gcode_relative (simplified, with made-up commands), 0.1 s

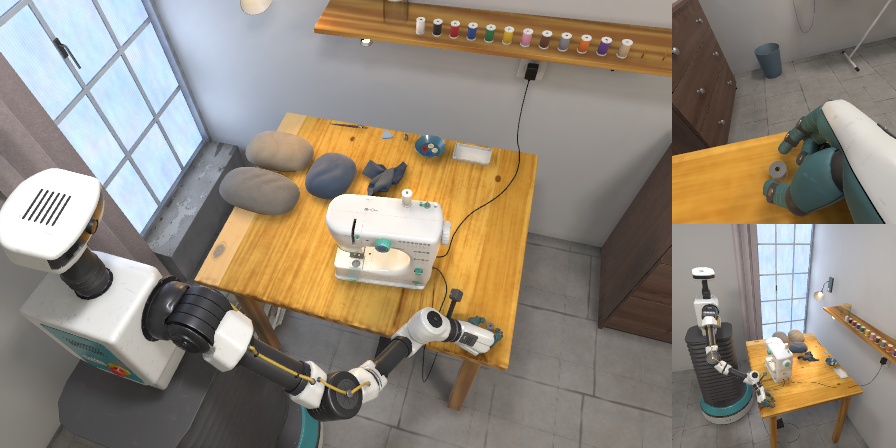R 369 -732 24, 67 -29 -68, -40 -92 0, 19, tips 15 23 125, 15 70 126, 6 43 74, -10 40 66, -21 39 59. Camera -224 -616 1286, 52 25 -82, 32 -94 -9

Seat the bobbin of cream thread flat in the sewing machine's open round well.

G91 G1 X0.2 Y-0.4 Z-2.1 A0.0 B0.0 C0.0 S18.4
